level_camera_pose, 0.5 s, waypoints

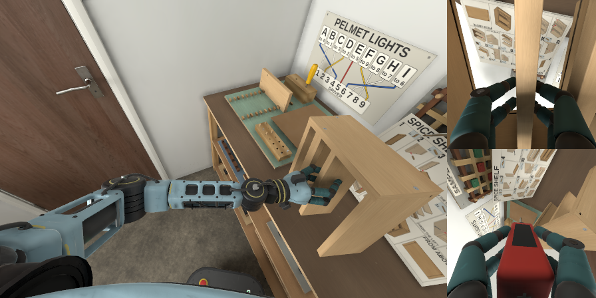R 436 188 179, 8 78 62, -72 48 -50, 33, tips 20 -23 130, 19 27 130, -19 24 130, -19 -25 131. L 290 444 229, 98 4 18, -18 19 96, 10, tips 18 14 129, 19 -13 131, -19 -13 130, -19 14 130. Base. Head 8 52. Camera 656, 0 79 61, 100 0 0
R609547295508578562428548450033t500500500i500500500m500500500r500500500 L572611307598504518482519596010t500500500i500500500m500500500r500500500 B500500500 E500500

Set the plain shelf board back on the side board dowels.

R609547294508578562428548450019t499538477i500446458m500448459r500555456 L572609307599513497493572569000t500464474i500549449m500547453r500451452
